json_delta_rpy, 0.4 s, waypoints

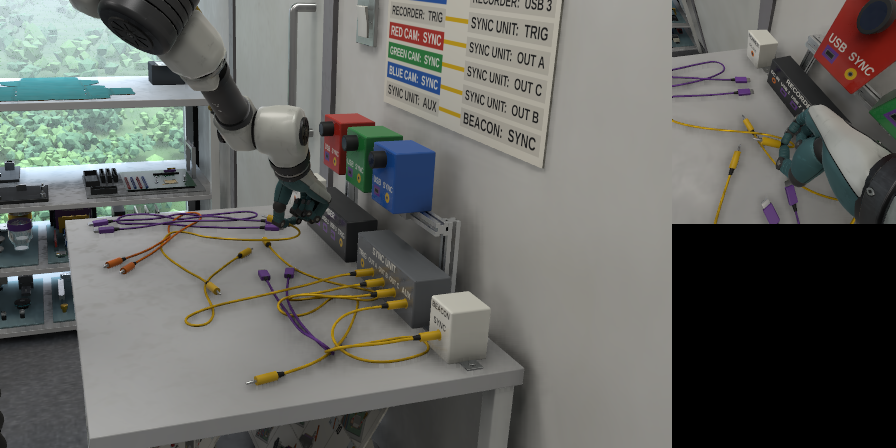R 302 -594 56, 4 27 -96, 88 -47 -10, 0, tips 16 38 106, 19 54 108, 6 45 62, -10 43 56, -22 42 50. Base. Camera -955 -890 494, 94 16 -31, 17 -98 3

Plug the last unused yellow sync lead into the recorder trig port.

{"arm": {"position": {"x": 7.3, "y": -1.3, "z": -5.6}, "rotation": {"roll": 0.4, "pitch": 1.1, "yaw": -18.7}, "thumb": {"thumb_x": 1.5, "thumb_y": 7.2, "thumb_z": -3.3}, "index": {"index_x": 1.1, "index_y": -6.5, "index_z": -4.3}, "middle": {"middle_x": 0.0, "middle_y": 0.1, "middle_z": 0.0}, "ring": {"ring_x": -0.1, "ring_y": 0.2, "ring_z": -0.1}, "little": {"little_x": 0.4, "little_y": 0.0, "little_z": -0.1}}, "base": {"forward": -0.1, "left": 0.1, "turn_left": 0.0}}
